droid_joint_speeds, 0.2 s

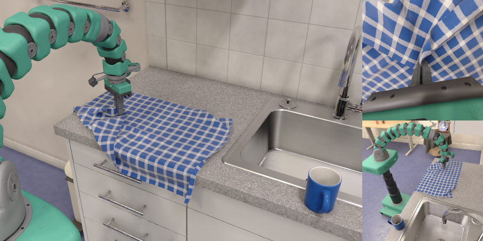R joints -36 23 16 10 -11 22 32, 692 178 25, 0 1 -100, 37 93 1, 3. Torso joints 437. Camera -257 -625 713, 74 43 -51, 49 -87 -1

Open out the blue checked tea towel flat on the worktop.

[0.00, 0.00, 0.00, -0.01, 0.01, 0.01, -0.01, 0.66, 0.000]
